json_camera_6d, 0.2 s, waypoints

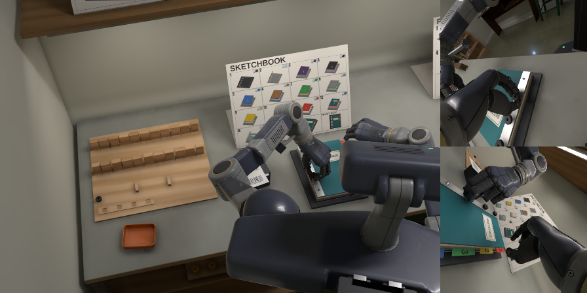R 430 -18 1707, -28 17 95, -87 -45 -17, 9, tips 15 30 124, 15 64 126, 6 44 74, -10 40 66, -21 39 60. L 300 87 1674, 4 63 77, -84 -40 36, 13, tips 14 -33 124, 24 -62 125, 6 -61 125, -10 -43 56, -22 -42 51. Base. Camera 1422, -4 -63 -77
{"right": {"position": [0.430, -0.018, 1.707], "rotation": [-0.399, 0.874, -0.278, -0.874, -0.454, -0.172], "gripper": 0.009, "thumb": [0.015, 0.030, 0.124], "index": [0.015, 0.064, 0.126], "middle": [0.006, 0.044, 0.074], "ring": [-0.010, 0.040, 0.066], "little": [-0.021, 0.039, 0.060]}, "left": {"position": [0.300, 0.087, 1.674], "rotation": [-0.537, 0.666, -0.518, -0.843, -0.396, 0.364], "gripper": 0.013, "thumb": [0.014, -0.033, 0.124], "index": [0.024, -0.062, 0.125], "middle": [0.006, -0.061, 0.125], "ring": [-0.010, -0.043, 0.056], "little": [-0.022, -0.042, 0.051]}, "base": [0.000, 0.000, 0.000]}

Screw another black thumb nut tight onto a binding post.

{"right": {"position": [0.430, -0.018, 1.707], "rotation": [-0.399, 0.874, -0.277, -0.875, -0.453, -0.172], "gripper": 0.009, "thumb": [0.015, 0.030, 0.124], "index": [0.016, 0.064, 0.126], "middle": [0.006, 0.044, 0.074], "ring": [-0.010, 0.040, 0.066], "little": [-0.021, 0.039, 0.060]}, "left": {"position": [0.299, 0.087, 1.672], "rotation": [-0.161, 0.769, -0.619, -0.986, -0.103, 0.129], "gripper": 0.017, "thumb": [0.015, -0.030, 0.124], "index": [0.024, -0.064, 0.125], "middle": [0.006, -0.063, 0.125], "ring": [-0.010, -0.042, 0.056], "little": [-0.021, -0.041, 0.051]}, "base": [0.000, 0.000, 0.000]}
